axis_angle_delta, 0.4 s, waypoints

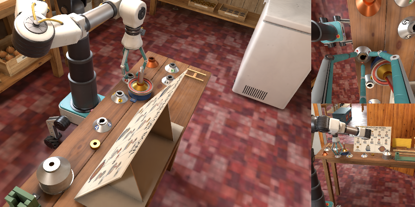R 386 -152 38, 0 0 -100, 81 -59 0, 46, tips 0 -29 200, 26 15 199, -26 15 200. Base. Camera 750 -942 715, -20 69 -70, 92 38 11

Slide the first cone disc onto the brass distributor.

position: 0.0 0.0 -0.9; rotation: -0.07 -0.95 0.31 0.1; gripper: 3.1; thumb: 0.0 0.9 0.0; index: -0.7 -0.3 0.0; middle: 0.7 -0.4 0.0
base: 0.0 0.0 0.0
